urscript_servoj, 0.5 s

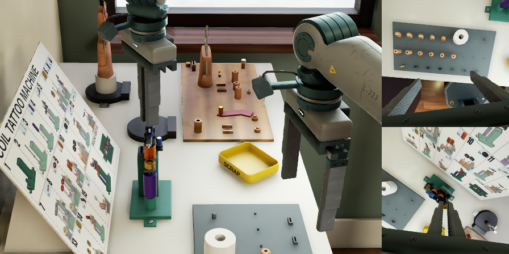R joints 86 21 -88 75 86 -89 38, 714 -113 175, 0 0 -100, 27 -96 0, 11. L joints 73 42 -73 118 81 -101 73, 528 196 178, 0 0 -100, 0 -100 0, 128. Torso joints 756. Base. Camera 914 925 767, -23 -83 -50, -97 25 1
servoj([1.5002, 0.3690, -1.5403, 1.3007, 1.5013, -1.5566, 0.6567]) # right
rq_move(233) # right
servoj([1.2708, 0.7350, -1.2678, 2.0641, 1.4169, -1.7606, 1.2817]) # left
rq_move(0) # left
set_torso([0.756])
set_base([0.000, 0.000, 0.0000])

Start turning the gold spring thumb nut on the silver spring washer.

servoj([1.5095, 0.3715, -1.5343, 1.3059, 1.5065, -1.5665, 0.6592]) # right
rq_move(244) # right
set_base([0.000, 0.000, 0.0002])
